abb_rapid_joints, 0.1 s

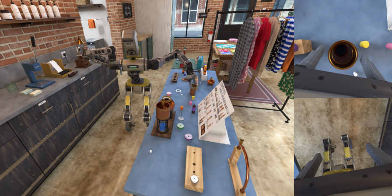R joints 134 41 -95 114 -50 98 -106, 315 -134 281, 0 0 -100, 0 -100 0, 110. L joints 67 128 -76 114 -94 67 49, 204 615 103, 18 29 -94, 86 -51 1, 91. Torso joints 299. Base. Camera 1530 295 751, -85 -10 -51, -9 100 -4
T_ROB_R: MoveAbsJ [133.6,41.1,-94.9,113.8,-50.3,98.3,-105.7], vmax, fine, tool0;
T_ROB_R: g_MoveTo 110.0;
T_ROB_L: MoveAbsJ [67.3,128.4,-76.2,113.7,-93.9,66.7,49.4], vmax, fine, tool0;
T_ROB_L: g_MoveTo 90.6;
Set_torso [299.1];
Set_base [0.0,0.0,0.0];

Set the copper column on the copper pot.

T_ROB_R: MoveAbsJ [133.6,41.0,-94.9,113.7,-50.2,98.4,-105.7], vmax, fine, tool0;
T_ROB_L: MoveAbsJ [67.2,128.1,-77.1,113.5,-94.4,65.9,49.6], vmax, fine, tool0;
Set_base [0.2,0.0,0.0];
